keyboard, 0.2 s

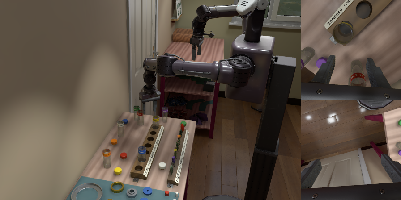R 300 546 1743, 0 100 0, -41 0 -91, 110. L 1 787 1442, 0 100 0, -89 0 -45, 56. Base. Camera 912, 0 44 90, 100 -1 0

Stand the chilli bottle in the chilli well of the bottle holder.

R> a1 f1 w1 L> a31 f4 w29
